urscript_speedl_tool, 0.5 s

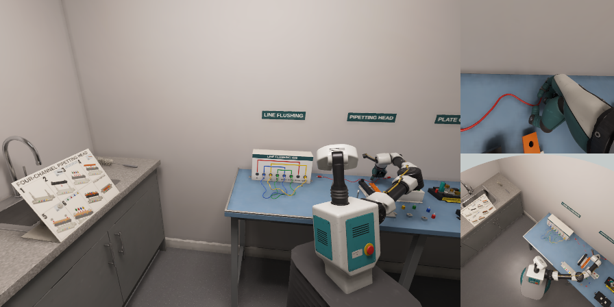R 973 723 1447, -12 98 12, 70 0 71, 10, tips 17 29 106, 18 65 108, 6 43 74, -10 40 66, -21 39 59. Base. Camera 746, 0 34 94, 100 0 0

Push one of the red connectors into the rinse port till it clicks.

speedl(in_tool([0.005, 0.001, -0.034, 0.00, 0.00, 0.00]), a=5)
rq_move(228)
set_thumb([0.000, 0.000, 0.000])
set_index([0.000, 0.000, 0.000])
set_middle([0.000, 0.000, 0.000])
set_ring([0.000, 0.000, 0.000])
set_little([0.000, 0.000, 0.000])
set_base([0.000, 0.000, 0.000])
